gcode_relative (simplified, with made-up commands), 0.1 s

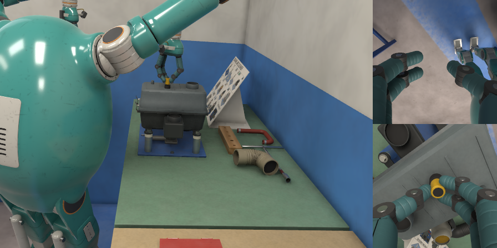R 392 -191 265, 0 4 -100, 1 100 4, 6, tips 0 -11 145, 12 13 146, -12 10 146. L 402 277 335, 1 4 -100, -25 -97 -4, 30, tips 0 24 146, 12 -23 146, -12 -23 146. Base. Camera -873 -826 572, 87 38 -32, 42 -90 7

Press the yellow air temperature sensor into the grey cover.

T1 G91 G1 X0.1 Y-0.1 Z-2.3 A0.0 B0.0 C0.0 S0.0
